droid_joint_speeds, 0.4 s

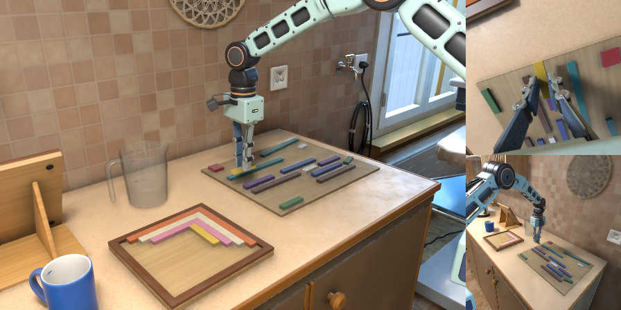R joints 2 47 8 74 -6 60 -69, 634 26 86, 0 0 -100, 97 -26 0, 17. Torso joints 436. Base. Camera 37 783 513, 59 -71 -39, -77 -64 -1

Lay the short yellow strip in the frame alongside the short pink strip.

[-0.42, -0.01, -0.05, 0.02, 0.04, -0.02, 0.28, 0.91, 0.004, 0.000, 0.000, 0.000]
